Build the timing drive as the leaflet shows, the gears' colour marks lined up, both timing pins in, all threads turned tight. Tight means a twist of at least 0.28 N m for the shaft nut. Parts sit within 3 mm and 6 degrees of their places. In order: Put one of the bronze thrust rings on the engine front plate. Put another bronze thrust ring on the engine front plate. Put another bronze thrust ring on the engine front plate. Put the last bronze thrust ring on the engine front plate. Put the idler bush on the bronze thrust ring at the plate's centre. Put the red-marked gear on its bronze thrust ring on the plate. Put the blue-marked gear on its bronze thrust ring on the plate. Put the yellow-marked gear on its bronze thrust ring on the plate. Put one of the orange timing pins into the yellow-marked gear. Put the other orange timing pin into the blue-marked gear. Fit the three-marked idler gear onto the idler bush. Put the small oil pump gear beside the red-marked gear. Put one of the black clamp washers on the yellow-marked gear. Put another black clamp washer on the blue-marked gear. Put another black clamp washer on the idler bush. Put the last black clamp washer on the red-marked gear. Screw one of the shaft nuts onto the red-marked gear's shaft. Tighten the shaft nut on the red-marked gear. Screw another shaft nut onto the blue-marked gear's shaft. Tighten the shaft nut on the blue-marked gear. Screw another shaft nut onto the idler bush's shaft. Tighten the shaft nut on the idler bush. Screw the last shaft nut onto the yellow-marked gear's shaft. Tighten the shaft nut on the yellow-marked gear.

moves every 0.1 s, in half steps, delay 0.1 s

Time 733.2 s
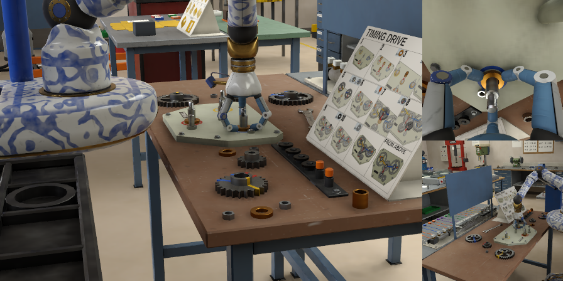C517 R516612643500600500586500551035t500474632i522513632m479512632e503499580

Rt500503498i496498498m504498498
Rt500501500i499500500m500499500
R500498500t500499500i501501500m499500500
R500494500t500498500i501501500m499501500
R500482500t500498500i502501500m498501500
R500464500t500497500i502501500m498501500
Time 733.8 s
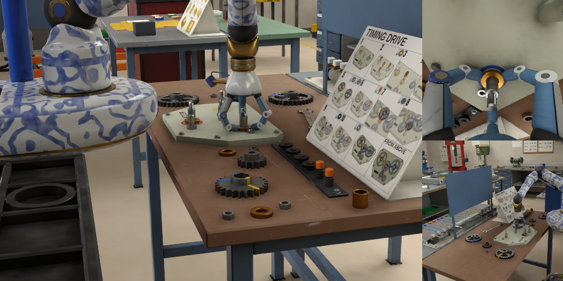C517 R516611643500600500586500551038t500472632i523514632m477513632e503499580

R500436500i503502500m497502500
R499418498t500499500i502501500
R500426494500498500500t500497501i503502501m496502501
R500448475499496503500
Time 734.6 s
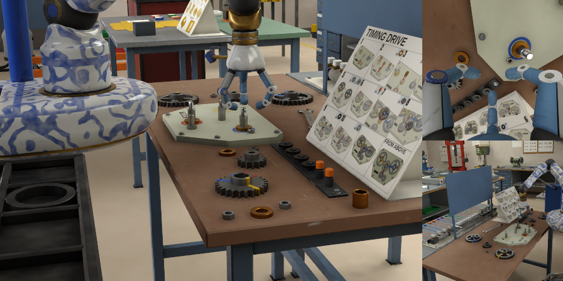C517 R516593619500600501584499555049t500467634i528516633m472516633e490486561

R500514367498492501500
R501514366498492501500
R501514366498492501500
R501514366498492501500
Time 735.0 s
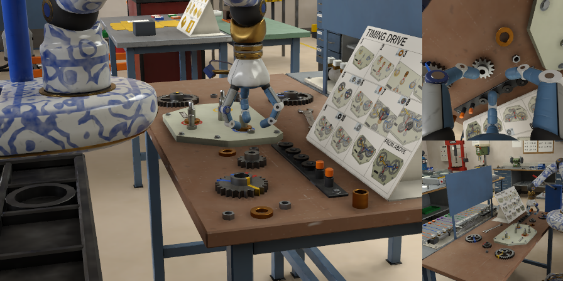C517 R516596590501600501580499560049t500467634i528516633m472516633e476485541

R501514366498492501500
R501514366500492500500
R500514367500492500500
R500512367498492501500
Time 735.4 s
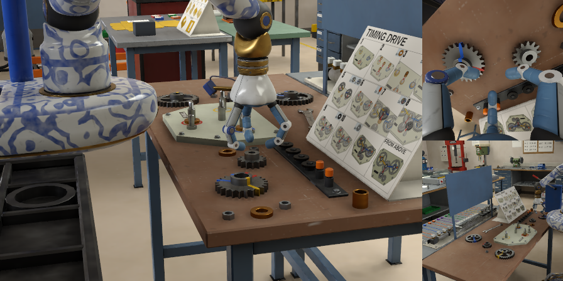C517 R517599561500600501576499565049t500467634i528516633m472516633e462489527

R502512368498494501500
R502514374498494501500
R502516385497492499500
R501520400497492499500
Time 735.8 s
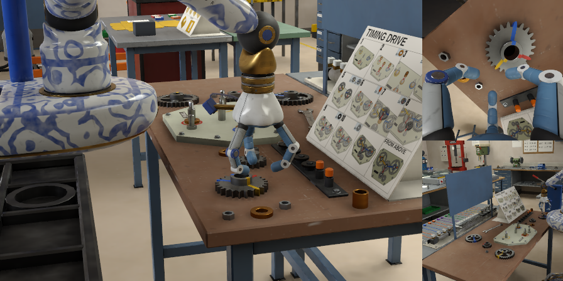C517 R517602534500600501573500569049t500467634i528516633m472516633e451495519

R502524421497494499500
R503526442497496499500
R502522463498496501500
R501514478500496500500
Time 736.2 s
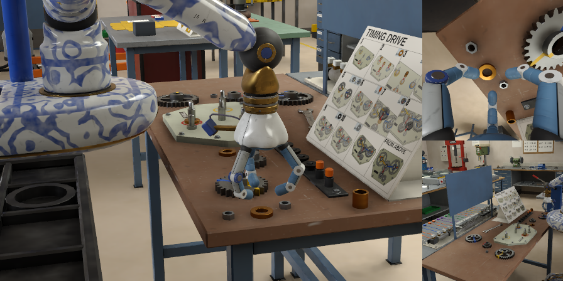C517 R517607518500600500570500572049t500467634i528516633m472516633e447502514

R501506491
R501502497
hold
hold
hold
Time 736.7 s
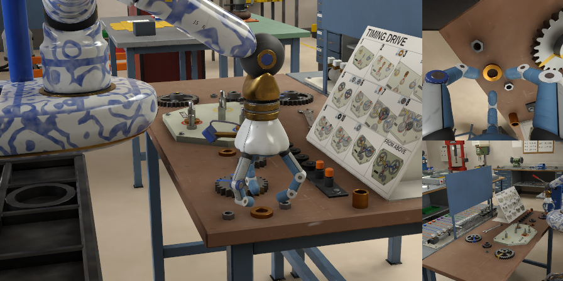C517 R517608516500600500569500573049t500467634i528516633m472516633e447504514

R501510502
R503524501
R503532501
R502530499t500503499i498499499m503499499
R500522500t500505499i496498499m504498499
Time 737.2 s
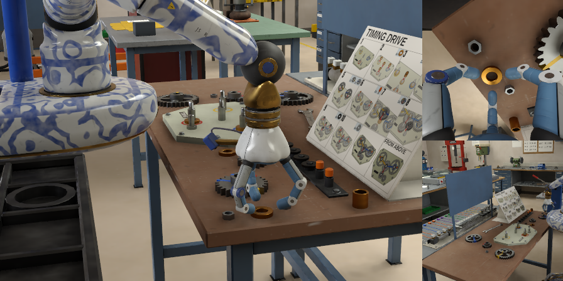C517 R518612517500600500569500573049t500467634i528516633m472516633e449507513

R500514500
R500508500i496497500m504497500
Ri496497500m504498500
Rt500504501i496498501m504498501
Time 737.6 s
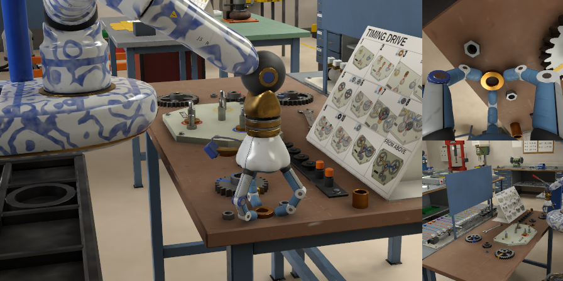C517 R518615517500600500569500573040t500472632i524514632m476514632e449508513

Rt500505501i501500501m504498501
Rt500502499i498499499m502499499
Rt500504497i494496496m506497496
Rt500506497i490494495m508495495
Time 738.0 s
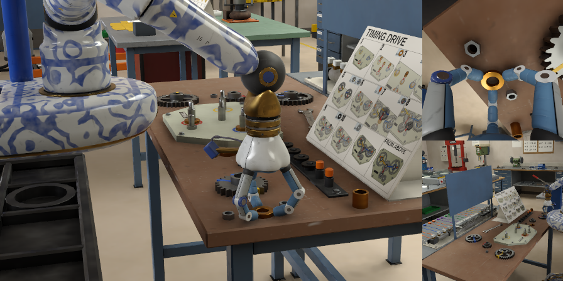C517 R518615517500600500569500573036t500474632i523513632m478513632e449508513

hold
R498500501t500505498
R498488501500498500500
R499472504
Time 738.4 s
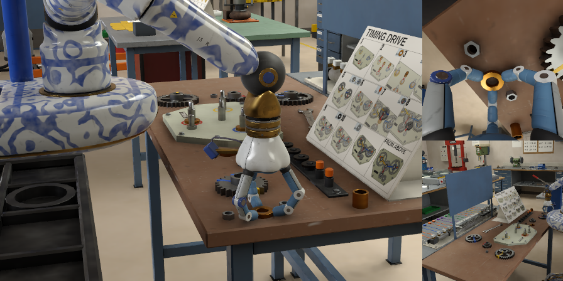C517 R518615517500600500569500573035t500474632i522513632m479512631e449508513

R500454523500496500500
R496446550500494500500
R494448580500494500500
R492454605500494500500
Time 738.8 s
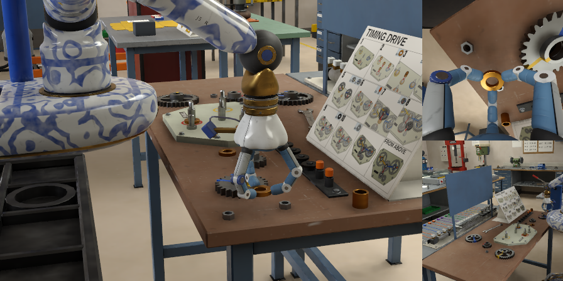C517 R517606524500600500566500575035t500474632i522513632m478512631e448502515

R491466620500492500500
R491474624501490502500
R491482626503490501500
R492484628503490501500
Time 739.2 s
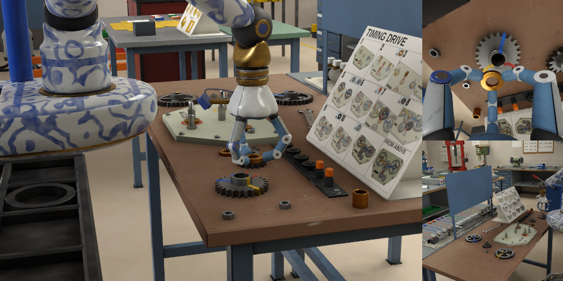C517 R515599549500600499561501579035t500474632i522513632m478512631e452492520

R492486628503490501500
R491486626501490502500
R490486627500490500500
R491486626502490499500
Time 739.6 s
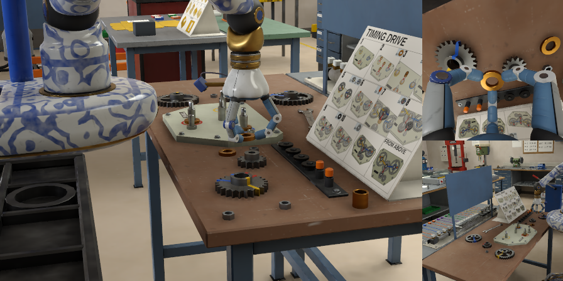C517 R513597575500600499556501583035t500474632i522513632m478512631e463488528

R491486626503488501500
R492486628503488501500
R490486627500488500500
R490484627502488499500
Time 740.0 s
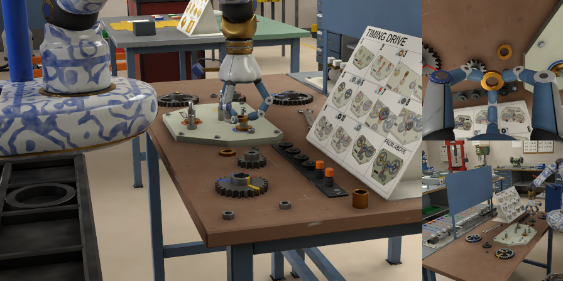C517 R511594602500600499549501587035t500474632i522513632m478512631e477486541

R491484626502488499500
R491486626503488501500
R491490624501488502500
R491492624502490499500
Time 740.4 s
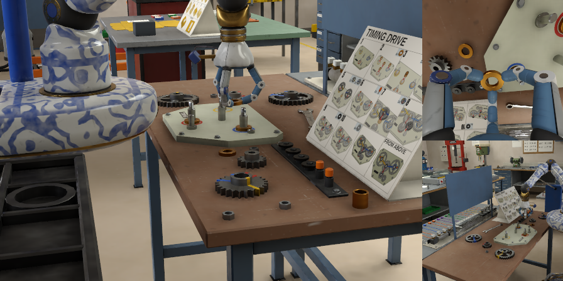C517 R509591629500600499541501591035t500474632i522513632m479512631e490486559

R491494626502490499500
R491496626502488499500
R491500626502488499500
R492500622502490499500t500506497i492496496m508497497
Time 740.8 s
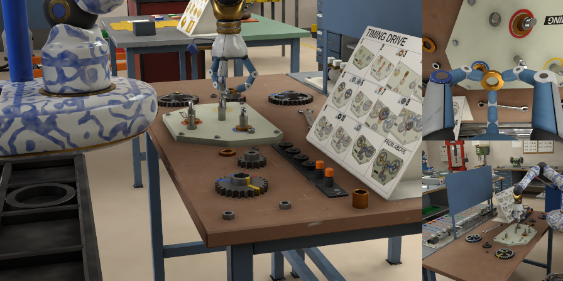C517 R507590655500600499533501594035t500474632i522513632m479512631e499491580

R493500596502492499500e525552570
R492500567502494499500e539602527
R495500546501496497500e547660502
R501500527e533644497
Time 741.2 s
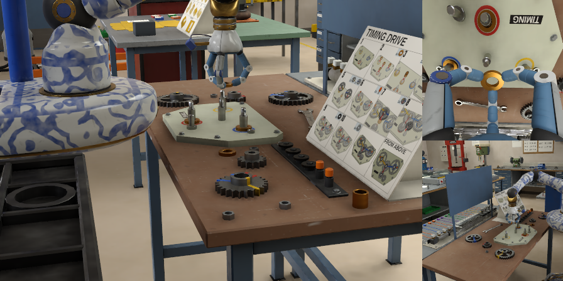C517 R505590674499600499528501596035t500474632i522513632m479513632e506503595

Re512574498
R502500499
hold
hold
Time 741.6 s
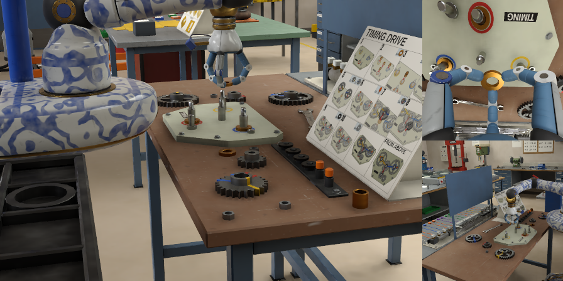C517 R505590676500600500528500596035t500474632i522513632m479513632e510522595

hold
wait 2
R502496499
R507486495
R516470490500502500500
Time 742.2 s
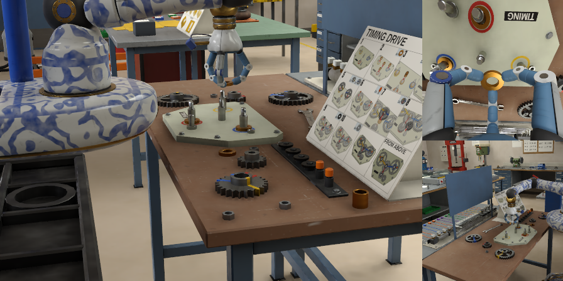C517 R506590676500600500528500596035t500474632i522513632m479513632e510521595

R524452483500506500500
R534432475500506500500e493452473
R539412467500506500500e487432469
R540394458500508500500e480422462
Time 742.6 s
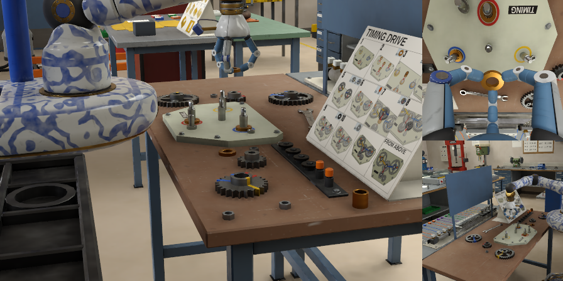C517 R511578672501600500531500595035t500474632i522513632m479513632e509515591

R538380451500508500500e471412459
R531366443500506500500e459402457
R519356438498506501500e449398457
R505350435e435392459
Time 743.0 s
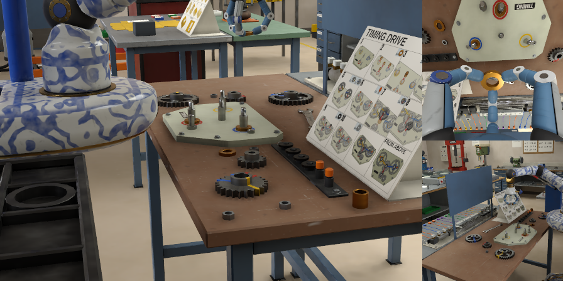C517 R518552661501600500536499593035t500474632i522513632m479513632e503497582

R486350437e419388463
R467358444e405390472
R450370454501498502500e394396482
R436390469501494502500e384402496
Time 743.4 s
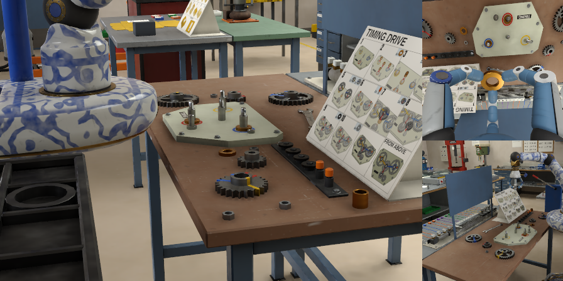C517 R514522648501600500537499593035t500474632i522513632m479513632e487474574

R431416484498494501500e378410515
R430440501498494501500e376422533
R434462513499494503500e375434548
R443482518499494503500e379448560
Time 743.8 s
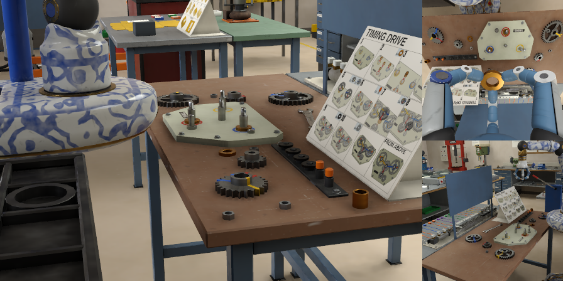C517 R500506646501600500533499595035t500474632i522513632m479513632e461455575

R454496520501494502500e391462564
R464506519e416478557
R471512519500498500500e444490541
R473516520500498500500e465496527
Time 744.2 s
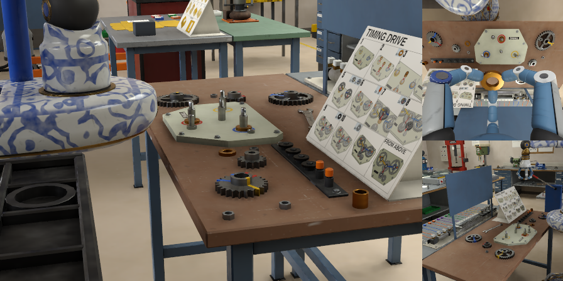C517 R491505650501600500530500596035t500474632i522513632m479513632e439447588

R472522523498496501500e478498521
R471528527e483498519
R472536529501498502500e487498517
R474542528e489500517
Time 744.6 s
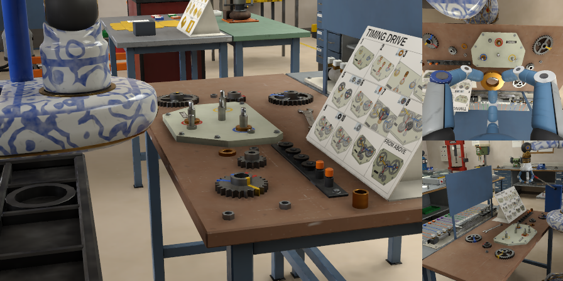C517 R485511656501600499527501596035t500474632i522513632m479513632e433446593

R480546526
R481550526
R485548522
R489542517502502499500
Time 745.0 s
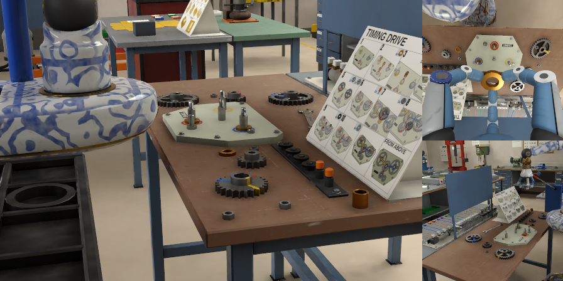C517 R481521661500600499527501596035t500474632i522513632m479513632e431446597

R493530511
R496516506
R499504503500500500500
R500500500
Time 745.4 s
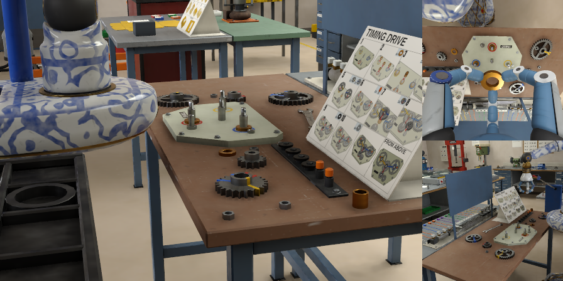C517 R479527663500600500528500596035t500474632i522513632m479513632e431447600

hold
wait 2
R504510505
R510526511500498500500t500505498i491496495m508496495
R519546523
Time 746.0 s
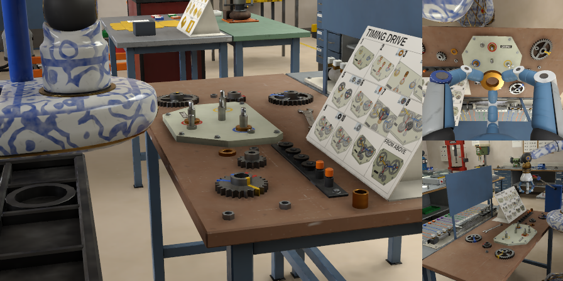C517 R480527664500600500528500596035t500474632i522513632m479513632e431447601

R524564532
R530582542502498499500
R536594547
R539602550502498499500
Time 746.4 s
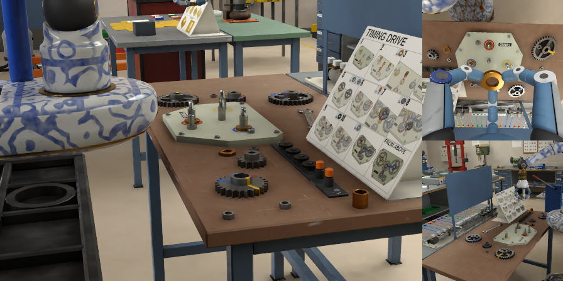C517 R484541670500600500527500596035t500474632i522513632m479512631e432450615

R541606551501496497500
R539606552e531558595
R539604552502498499500e536564589
R537602551502498499500
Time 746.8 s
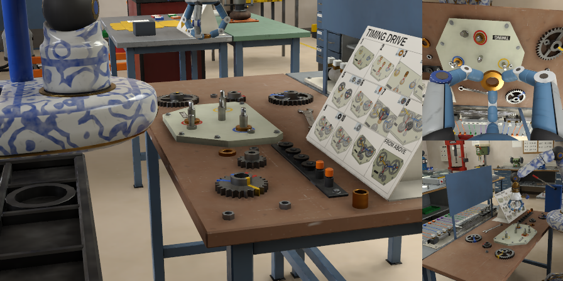C517 R492563681500600499525501597035t500474632i521513632m479512631e438460636

R537598546
R532590542504496499500
R528576537
R521560531
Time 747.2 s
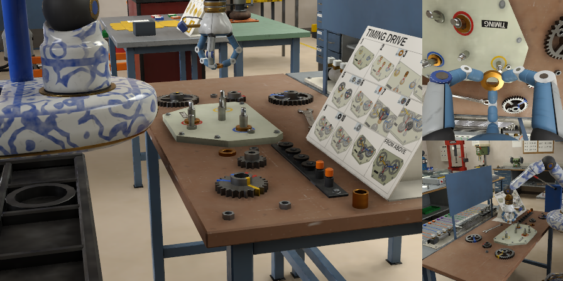C517 R500583690499600499523501597035t500474632i521513632m479512631e447474651

R517546524501498497500
R512532515
R507520508502498499500
R504508505
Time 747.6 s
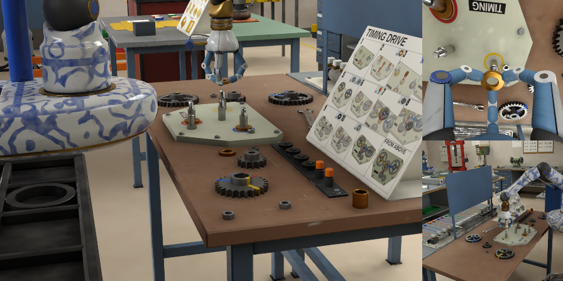C517 R504594695500600499522501598035t500474632i521513632m479512631e451483656

hold
Ri492495496m508497497
hold
hold
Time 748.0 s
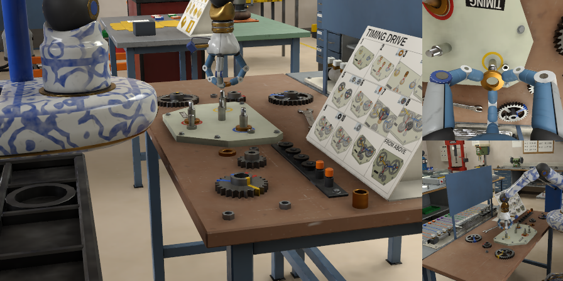C517 R504595696500600500521500598035t500474632i522513632m479512631e452484657

hold
R496504499
R493510498
R495520498
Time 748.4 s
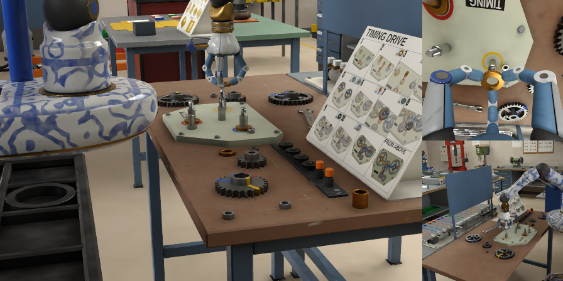C517 R504596696500600500521500598035t500474632i522513632m479513632e452484657

R497526499e498516511
R499534498
R500538500
R500542500
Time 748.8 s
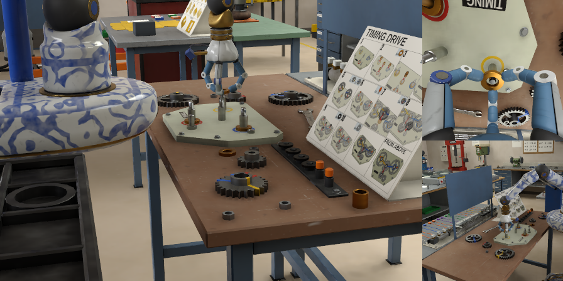C517 R503601696500600500521500598035t500474632i522513632m479513632e452487659

R500540500
R500534500
R500526500
R500518500
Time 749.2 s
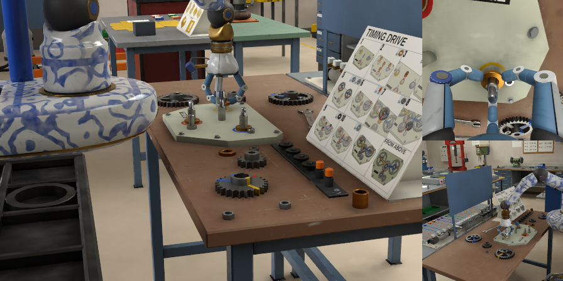C517 R503610696500600500521500598035t500474632i522513632m479513632e454492661

R500510500
hold
hold
R500500500
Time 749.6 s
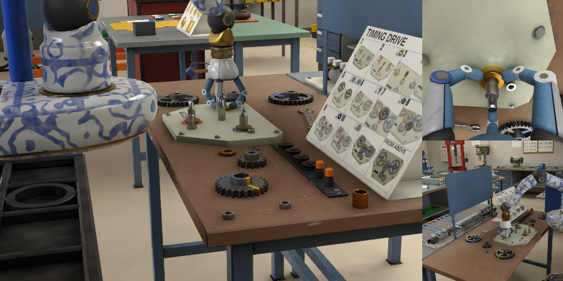C517 R503612696500600500521500598035t500474632i522513632m479513632e455494661

hold
Rt500504498i493496496m506497497
Rt500501499i498499499m502499499
Rt500499500i500501500m499500500
R499498498t500499500i501501500m499501500
